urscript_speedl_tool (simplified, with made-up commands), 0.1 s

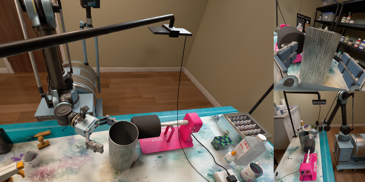R -49 535 363, 92 0 -39, -39 0 -92, 120. Camera 679, 7 61 79, 99 -11 0

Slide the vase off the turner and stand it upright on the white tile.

speedl(in_tool([0.064, 0.004, -0.141, 0.00, 0.00, 0.00]), a=5)
rq_move(0)
